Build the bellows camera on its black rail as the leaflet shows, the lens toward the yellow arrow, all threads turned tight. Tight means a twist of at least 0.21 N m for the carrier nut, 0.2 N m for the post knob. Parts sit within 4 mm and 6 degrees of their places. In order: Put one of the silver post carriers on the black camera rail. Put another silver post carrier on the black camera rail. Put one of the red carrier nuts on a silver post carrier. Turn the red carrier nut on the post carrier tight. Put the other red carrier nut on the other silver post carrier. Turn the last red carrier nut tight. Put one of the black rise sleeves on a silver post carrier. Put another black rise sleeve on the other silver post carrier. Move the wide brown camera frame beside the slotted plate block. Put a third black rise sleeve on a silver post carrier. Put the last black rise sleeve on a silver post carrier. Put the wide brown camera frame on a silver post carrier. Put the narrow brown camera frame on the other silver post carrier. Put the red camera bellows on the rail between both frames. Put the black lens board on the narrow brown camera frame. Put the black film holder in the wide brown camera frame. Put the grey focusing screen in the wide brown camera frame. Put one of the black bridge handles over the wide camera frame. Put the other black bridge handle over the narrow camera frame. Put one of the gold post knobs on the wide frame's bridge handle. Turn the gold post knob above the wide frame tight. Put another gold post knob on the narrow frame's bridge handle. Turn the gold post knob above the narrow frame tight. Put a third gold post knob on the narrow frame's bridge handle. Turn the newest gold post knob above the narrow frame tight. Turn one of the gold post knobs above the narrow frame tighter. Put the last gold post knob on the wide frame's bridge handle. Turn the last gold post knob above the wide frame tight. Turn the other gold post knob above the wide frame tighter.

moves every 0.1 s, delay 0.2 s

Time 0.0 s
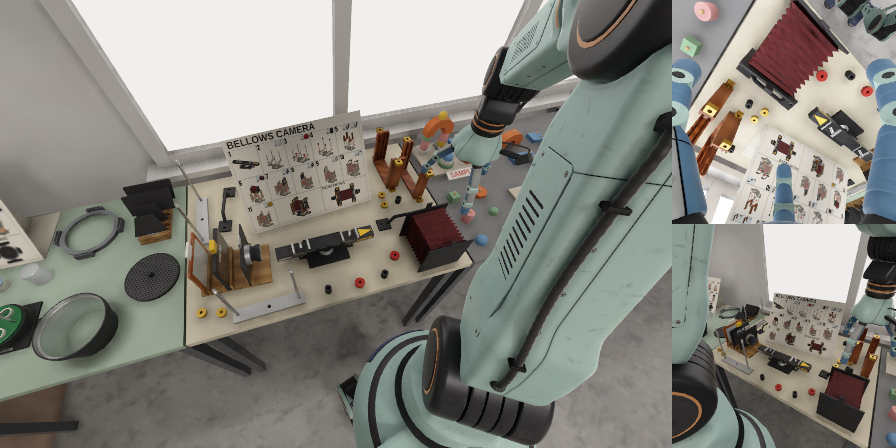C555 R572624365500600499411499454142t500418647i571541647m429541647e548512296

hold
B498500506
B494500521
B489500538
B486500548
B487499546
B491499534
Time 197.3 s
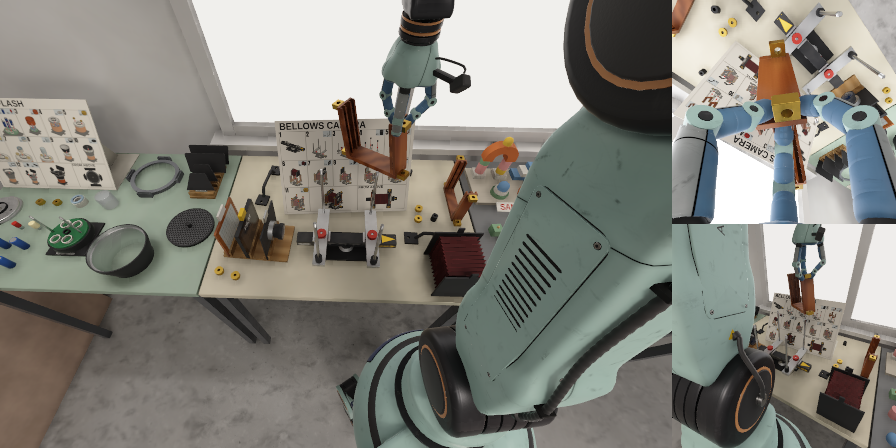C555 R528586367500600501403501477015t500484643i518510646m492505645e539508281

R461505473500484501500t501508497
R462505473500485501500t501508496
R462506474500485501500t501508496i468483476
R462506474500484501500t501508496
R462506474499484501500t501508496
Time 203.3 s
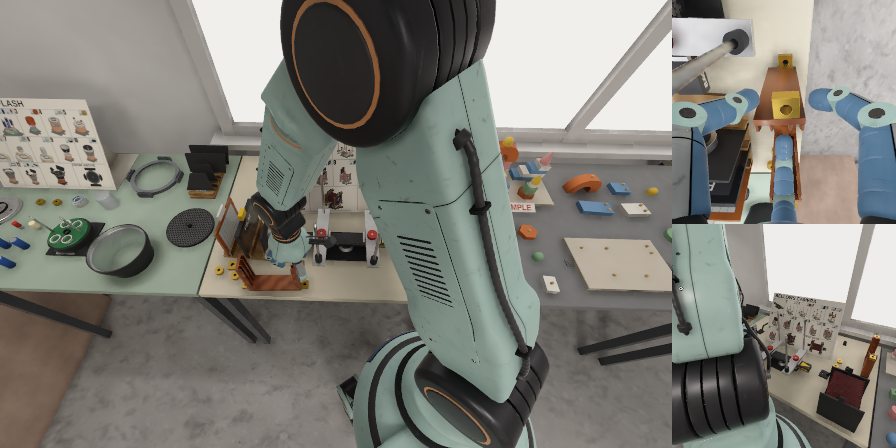C555 R474661330500600500447500415050t500467647i529516646m471517647e507522301

R501459500t500505500i496498500m505497500
R502450501t500505500i496498500m505497500
R505443505500501500500i496498500
R509443510500502500500t500501500i499499500m502499500
R513455515499503500500t500506498i493496498m508495497
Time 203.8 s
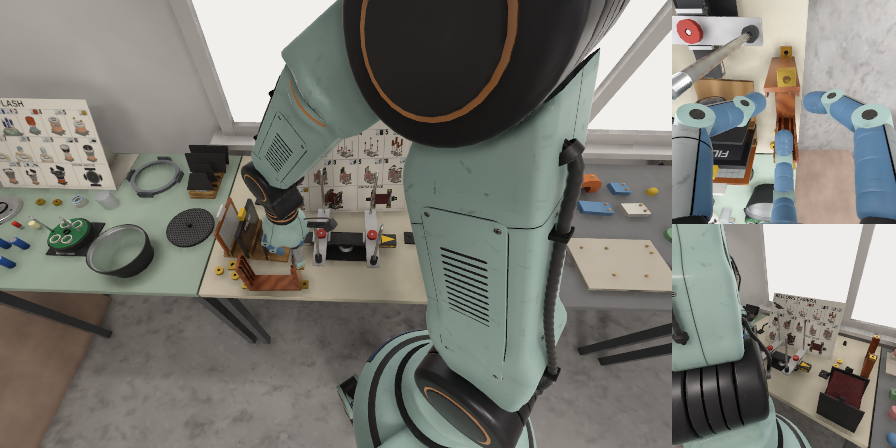C555 R474641330499600500446500416036t500474647i523514646m478513647e517515292

R517470519499504500500t500501500i499499500m501500500
R524483529500507501500
R532491538500509502500m497502501
R538496543500510502500
R540499546500510502500
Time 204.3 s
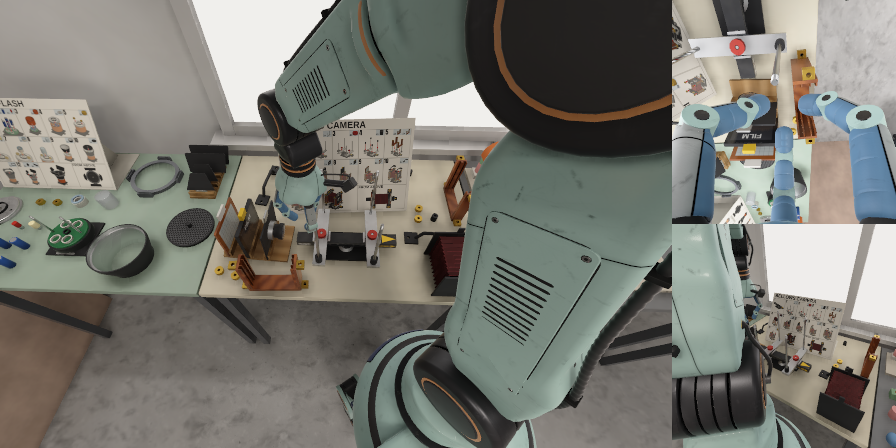C555 R484623342497600500439498421030t500477646i520512646m481511646e529509284

R541500548500510502500
R541500548501510501500
R542500548501511501500
R541499547501511502500
R541499547502510502500
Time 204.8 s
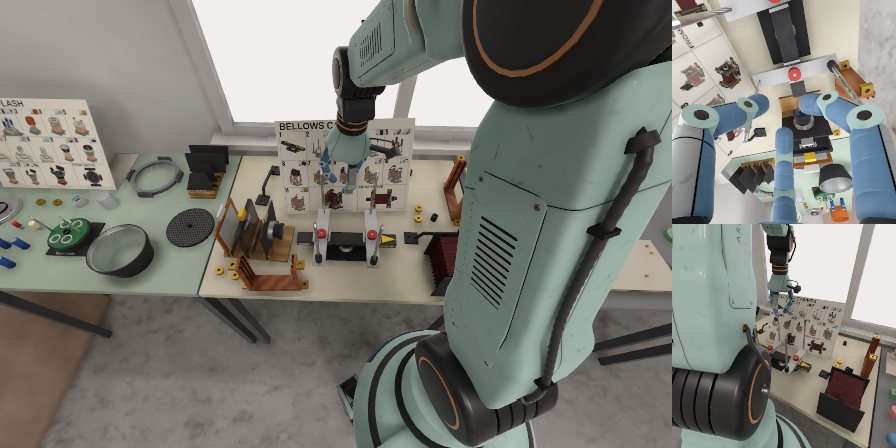C555 R506622367492600500425494434032t500477647i521512646m480512647e532512294

R541500547502510501500
R541500547501511502500
R541500548501511502500
R541500548502511502500
R541500547502511502500
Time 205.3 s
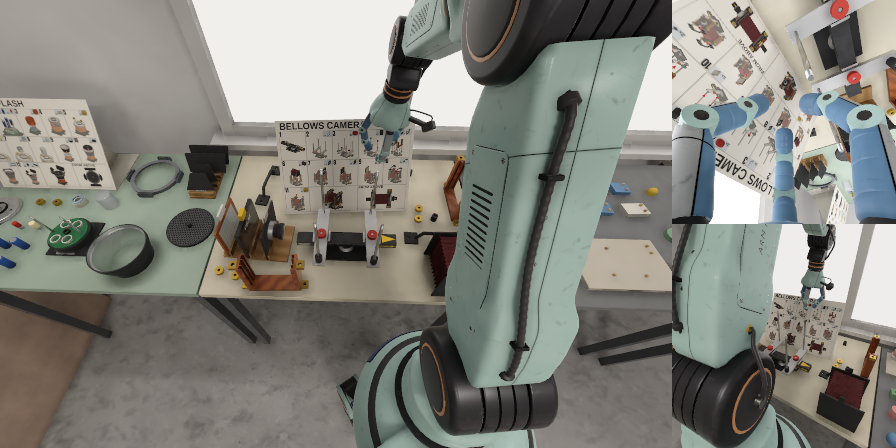C555 R529621393488599503414491450032t500477647i521512646m480512647e538519310

R541499547502510501500
R541499547502510501500
R540500547502511502500
R540501547503511502500
R536503542503509502500
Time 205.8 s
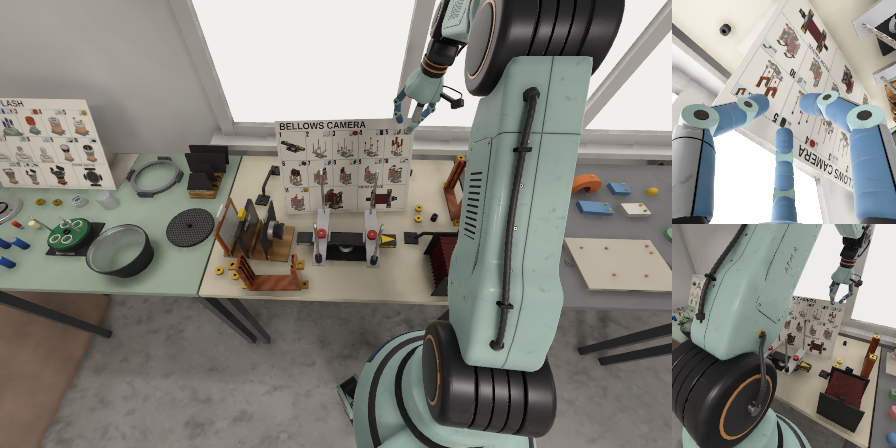C555 R551621419486599508406489468032t500477647i521512646m480512647e548533328

R530507535502508501500
R521514525501506501500
R512523515501503501500
R506538509502502500500
R504552506
